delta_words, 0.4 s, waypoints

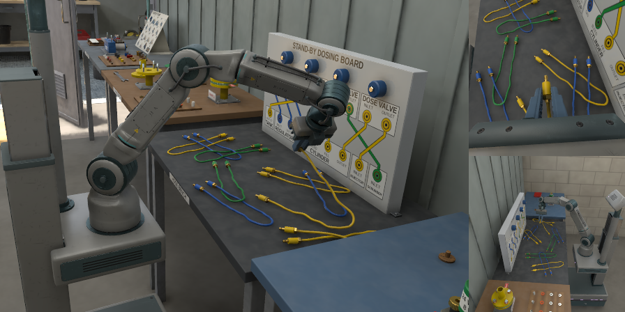R 204 441 1191, -21 78 59, 95 1 32, 14. Base. Camera 604, 2 37 93, 100 -4 0

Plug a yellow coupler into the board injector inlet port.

R right 34 up 37 near 7 cw 27 close 14
